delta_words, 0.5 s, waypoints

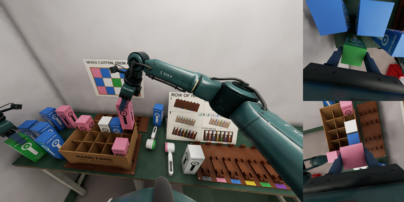R -127 286 370, -41 91 4, 8 0 100, 55. L -632 427 278, 0 100 0, 94 0 -33, 60. Base. Head 5 36. Camera 577, 0 59 81, 100 0 0

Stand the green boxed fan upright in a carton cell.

R right 1 down 25 away 1 tipaway 0 close 4 L down 7 close 8 B500500500
